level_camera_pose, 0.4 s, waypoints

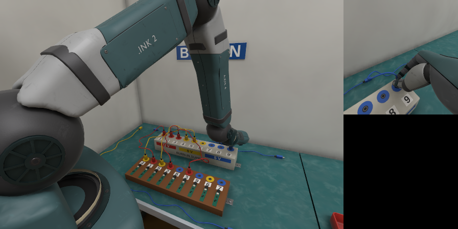R 234 412 616, -6 78 62, 100 0 9, 0, tips 16 39 124, 16 55 126, 7 45 63. Base. Camera 508, -2 39 92, 100 6 0
R558603404494578562600500509000t500500500i500500500m500500500 B500500500

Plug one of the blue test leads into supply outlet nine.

R558603404494578562600500509012t500488500i499511500m499499510
